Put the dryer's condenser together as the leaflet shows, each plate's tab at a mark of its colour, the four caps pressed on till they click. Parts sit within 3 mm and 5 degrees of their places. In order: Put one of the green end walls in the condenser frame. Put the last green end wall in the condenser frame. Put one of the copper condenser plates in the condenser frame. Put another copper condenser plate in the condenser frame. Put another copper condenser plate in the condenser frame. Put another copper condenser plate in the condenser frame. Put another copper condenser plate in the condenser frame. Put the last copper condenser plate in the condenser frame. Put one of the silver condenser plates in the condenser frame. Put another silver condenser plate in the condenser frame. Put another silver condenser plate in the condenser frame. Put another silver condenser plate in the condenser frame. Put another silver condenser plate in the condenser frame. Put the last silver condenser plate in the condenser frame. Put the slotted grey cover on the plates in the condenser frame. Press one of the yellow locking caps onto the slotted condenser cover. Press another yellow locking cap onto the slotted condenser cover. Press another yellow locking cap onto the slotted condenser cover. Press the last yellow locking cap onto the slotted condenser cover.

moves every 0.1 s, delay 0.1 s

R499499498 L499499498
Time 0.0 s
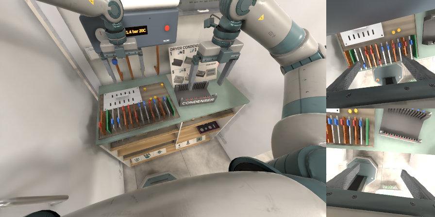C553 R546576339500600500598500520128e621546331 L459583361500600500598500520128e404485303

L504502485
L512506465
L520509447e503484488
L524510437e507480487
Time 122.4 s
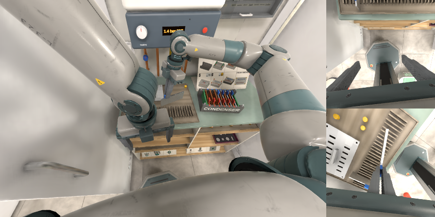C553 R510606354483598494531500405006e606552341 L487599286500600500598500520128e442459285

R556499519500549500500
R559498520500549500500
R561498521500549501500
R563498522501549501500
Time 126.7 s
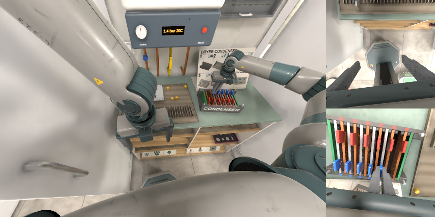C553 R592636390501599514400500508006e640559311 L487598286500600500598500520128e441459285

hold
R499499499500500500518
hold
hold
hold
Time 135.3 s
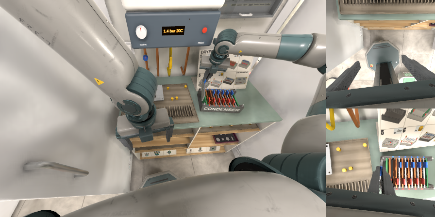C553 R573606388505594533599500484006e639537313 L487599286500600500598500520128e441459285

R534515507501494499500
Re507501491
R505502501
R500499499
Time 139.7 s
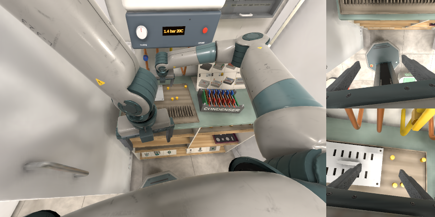C553 R493628401499590543600499504115e574545352 L487599285500600500598500520128e443459285

R423518504504497501500
R435524504504498501500
R454523503
R475515501
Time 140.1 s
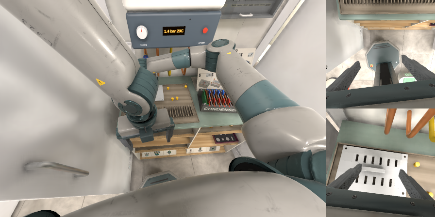C553 R471635403498589546600500506115e552552353 L487599285500600500598500520128e443459285

hold
hold
R500500499
hold
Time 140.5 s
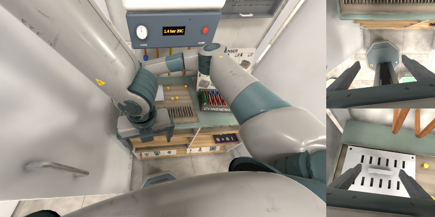C553 R468637403497588547600500506115e549553353 L487599285500600500598500520128e443459285

R500501499
R500509500
R500519501500499500500
R500523500
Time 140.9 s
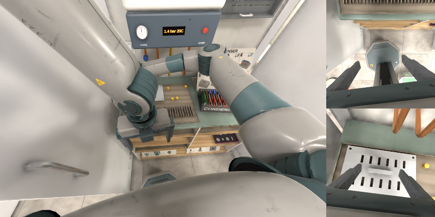C553 R468639403497588547600500506115e550554353 L487599285500600500598500520128e443459285

R500521500
R500512500
R500506499
hold
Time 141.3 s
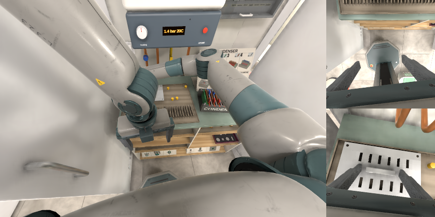C553 R468645403497588547600500507115e548558352 L487599285500600500598500520128e443459285

hold
R501499499500500500460
R501499499500500500460
R500499499500500500460
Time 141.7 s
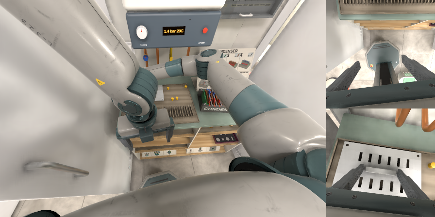C553 R468646404497588547600500507089e549558352 L487599285500600500598500520128e443459285

R500499499500500500490
R500499499500500500490
R500499499500500500490
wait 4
R501487498
R506476498
R523465496500501500500
R542463492
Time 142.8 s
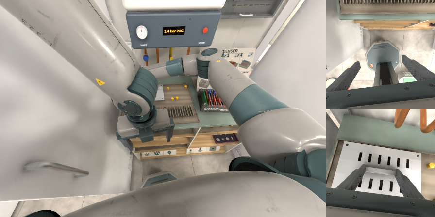C553 R470642403497588547600500507089e552555353 L487599285500600500598500520128e443459285

R559464490500502500500
R569466488500502500500
R574468487500503500500
R576470487500503499500e571476488
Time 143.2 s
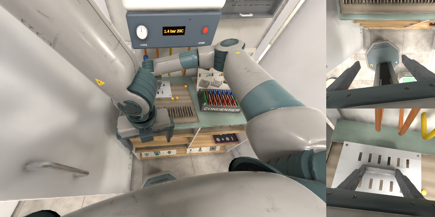C553 R488631400497588547600500506089e573547352 L487599285500600500598500520128e443459285

R577474486500503499500e572478483
R578478486500503499500
R580484486499503499500
R581488486499504500500
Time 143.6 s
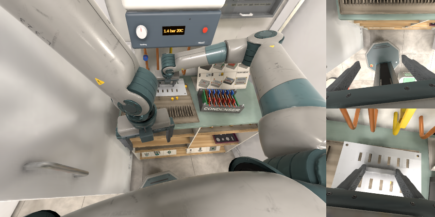C553 R510623396498588547600500503089e591541347 L487598285500600500598500520128e442459285

R581493486
R581496485500504500500
R581497485e566500455
R580497486500503499500e562500452
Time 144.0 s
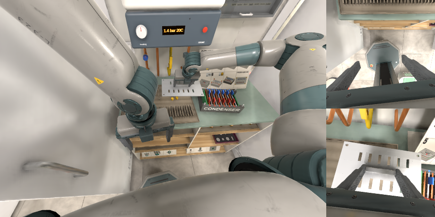C553 R536620391500588547600501500089e615540335 L487598285500600500598500520128e441459285

R580498486500503499500e559502448
R580499486500504499500e557505444
R580499485e553507440
R580498486500503500500e548507438
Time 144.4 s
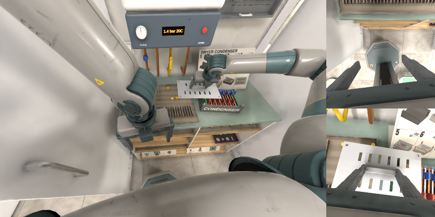C553 R563621387502588547600500496089e635541318 L487599286500600500598500520128e442459285

R578499486500503500500
R575501486
R562509488
R547515491500502499500
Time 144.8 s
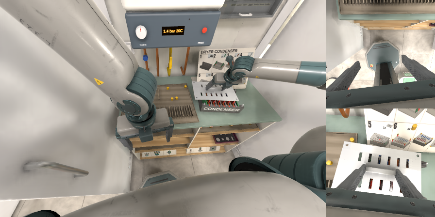C553 R592621382503588547600500493089e652545292 L487599286500600500598500520128e441459285

R528514494
hold
hold
hold
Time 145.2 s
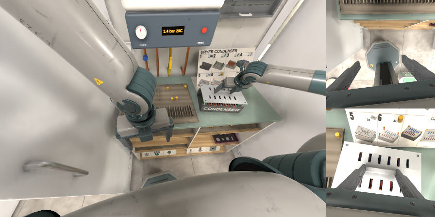C553 R601626380504589546600500492089e654546288 L486599286500600500598500520128e441459285

hold
hold
hold
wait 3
R498499498501500500500
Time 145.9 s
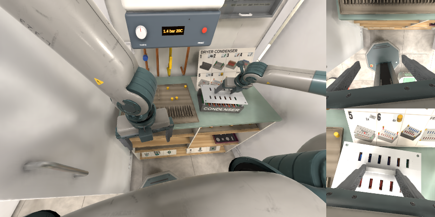C553 R602626380504589546600500492089e654546288 L487599286500600500598500520128e441459285

R498501499501499500500
R498503499
R499504499
R499505499
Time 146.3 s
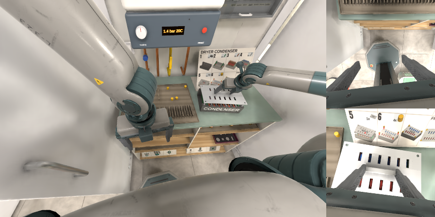C553 R601627380504588547600500493089e654546288 L487599286500600500598500520128e441459285

R499505498
R499505498
R499505499
R499505499
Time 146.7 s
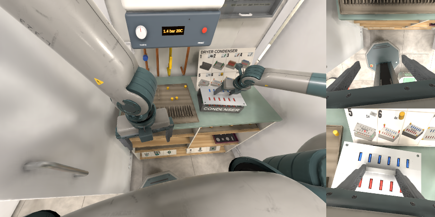C553 R601629380504588547600500493089e654547288 L487599286500600500598500520128e441459285

R499505499
R499505498
R499505498
R499505498
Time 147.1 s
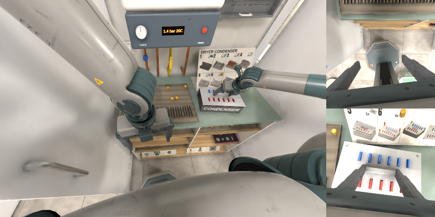C553 R601632380504588547600500493089e654547289 L487599286500600500598500520128e441459285

R499505499
R499503499
R499501499
hold
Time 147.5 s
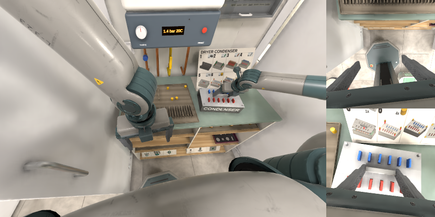C553 R601634380504588547600500493089e654548289 L487599286500600500598500520128e441459285

hold
R499500499501500500526
hold
hold
hold
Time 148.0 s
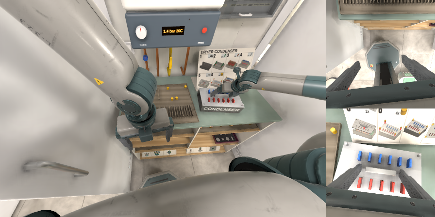C553 R601634380503588547600500493115e654548289 L487599286500600500598500520128e441459285

R496489498
R489472499500501500500
R472465500499505500500
R449473502498512500500e473487548
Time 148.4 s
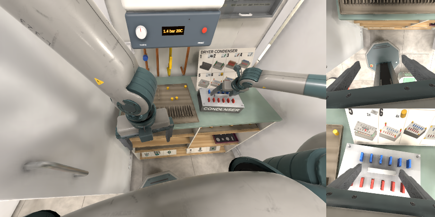C553 R598628380504588547600500491115e653547290 L487599286500600500598500520128e441459285

R430486503497518500460e456486573
R419494504497523500460e440487586
R416498504496525500460e427490588
R415499502496527501460e420494582
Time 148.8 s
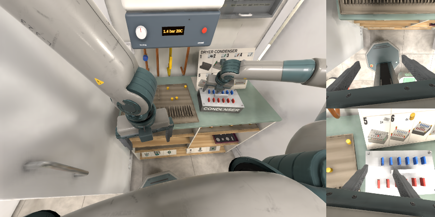C553 R577625382512589543596500472075e643543309 L487599286500600500598500520128e441459285

R414498501497527501461e412497575
R414498501497527502500e409500565 Le499502502
R414500501497526502500
R416504502498525502500
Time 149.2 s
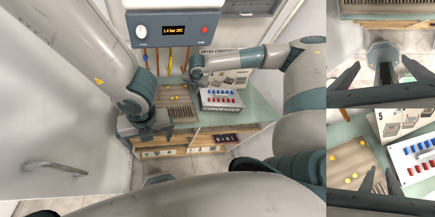C553 R546625384524592532580500441031e609541339 L487598286500600500598500520128e442459285

R428516504498520502500
R448531506499513501500
R470542508500507501500
R489547509
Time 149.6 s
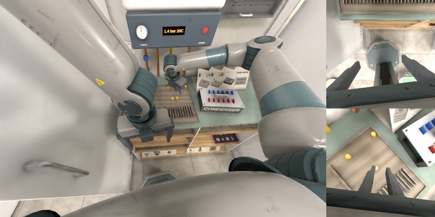C553 R528631386529592525568499427031e590546348 L487599285500600500598500520128e443459285

R499539507
R502524504
hold
hold
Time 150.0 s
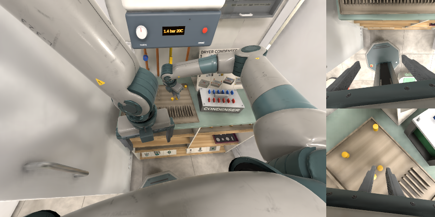C553 R527643388529592525567499426031e585554349 L487599285500600500598500520128e442459285

hold
hold
R501506501
R503512503500500501500
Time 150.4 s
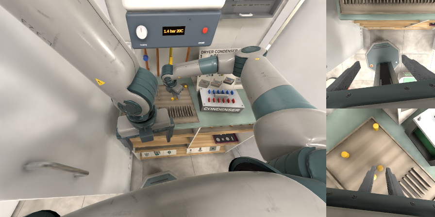C553 R527644389528592526567500426031e585554349 L487599286500600500598500520128e442459285

R503516504
R503514504
R502509502
hold
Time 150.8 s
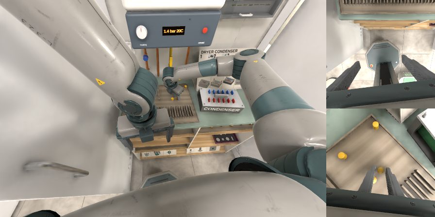C553 R528649390527593525567500426031e585557349 L487599285500600500598500520128e442459285

hold
hold
R499499499500500500468
hold
hold
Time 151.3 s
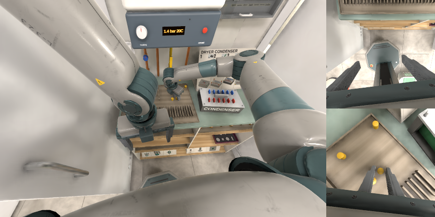C553 R528650390527593525567500426019e586558349 L487599286500600500598500520128e442459285

hold
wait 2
R497485496
R497472493
R509458489
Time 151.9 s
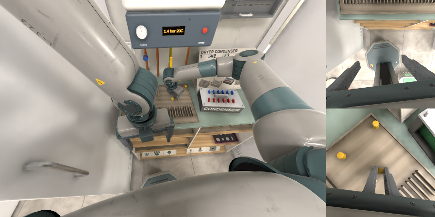C553 R528648390527593525567500426019e586556349 L487599285500600500598500520128e442459285

R526453486e529469493
R545451484e547468485
R559454482
R570463480
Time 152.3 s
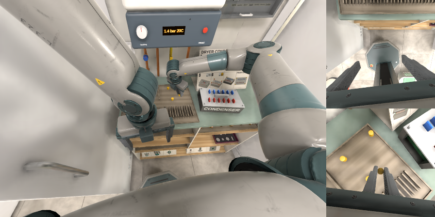C553 R537633386527593526568501426019e600546344 L487599285500600500598500520128e443459285

R576472478
R579483477
R580490477
R581495477
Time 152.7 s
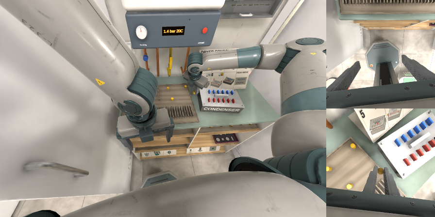C553 R558625380527593526568501426019e618543334 L487599286500600500598500520128e442459285

R581497477e563501440
R582498477e558502436
R581499477e553504433
R581499477e548507430
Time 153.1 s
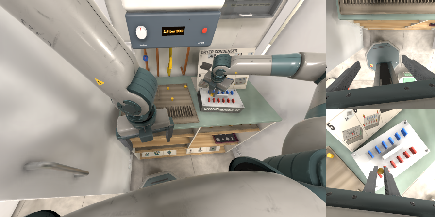C553 R588624371527593526568501426019e643543308 L487599286500600500598500520128e442459285

R581499477e543509428
R581499477
R578500478
R565508481
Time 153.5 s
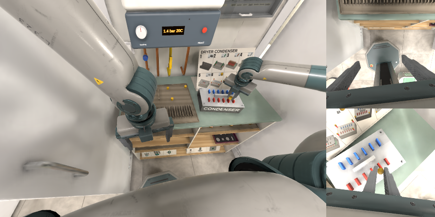C553 R615624364527593525568501426019e656546283 L487599286500600500598500520128e441459285

R549516485
R529515491
hold
hold
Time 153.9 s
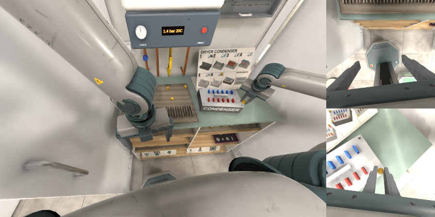C553 R631628359527593525568500426019e659548273 L486599286500600500598500520128e441459286

hold
hold
hold
R499501499
R499503499
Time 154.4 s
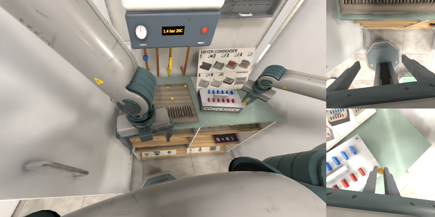C553 R631629359527593525567500426019e659548273 L487599286500600500598500520128e441459285

R498505498
R498506498
R499506498
R499506499
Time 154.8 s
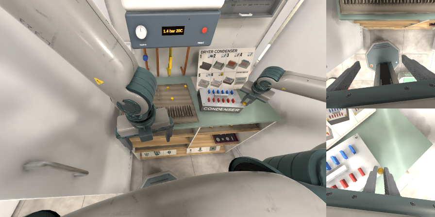C553 R631631359527593525567500426019e659548274 L487599286500600500598500520128e441459285

R500506499
R499506499
R499506499
R499506499
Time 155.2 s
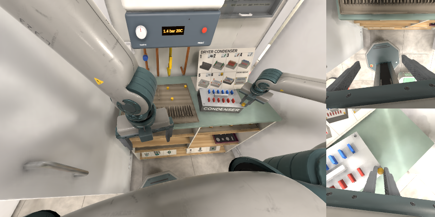C553 R631633359527593525567500426019e659548274 L487599286500600500598500520128e441459285

R499506498
R499508498
hold
R499508499
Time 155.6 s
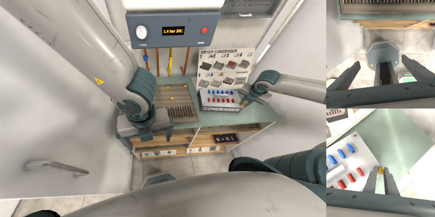C553 R631634359528592526567500426019e659548275 L487599286500600500598500520128e442459286

hold
hold
R499502498
R499497498
R499496498
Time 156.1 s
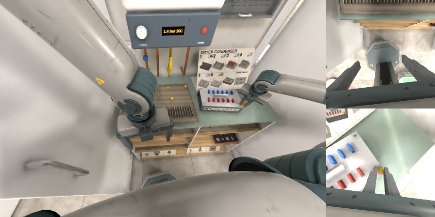C553 R631634359528593526567500426019e659548275 L487599286500600500598500520128e441460286

hold
hold
hold
R499498498
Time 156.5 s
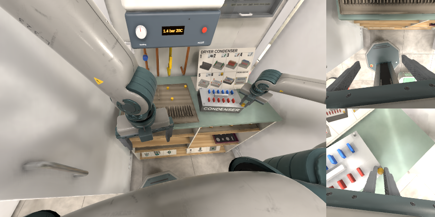C553 R631634359527593525567500426019e659548274 L486598286500600500598500520128e441459285

hold
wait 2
R499498498500500500514
R499498498500500500513
hold
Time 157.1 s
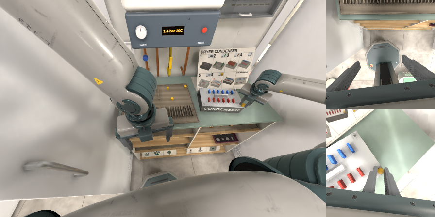C553 R631634359527593525567500426032e659548274 L486599286500600500598500520128e441459285

hold
R497493500
R492478503
R480469508500498499500
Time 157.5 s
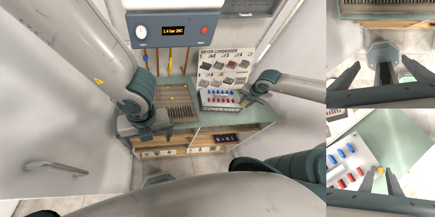C553 R631633359527593525567500426032e659548274 L487599286500600500598500520128e441459285

R460472517501494499500
R442483526501490498500
R430492532502487498500
R425497534502485498500
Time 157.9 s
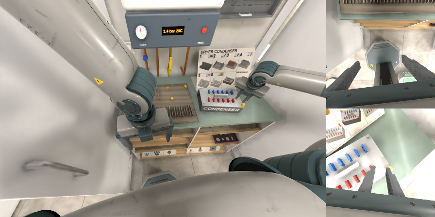C553 R621625364527592527571500430032e656547282 L486599286500600500598500520128e441459286

R424499534502483499500e467494561 Le500501501
R424499533502482499500
R424499533503482499500
R423501532503482499500
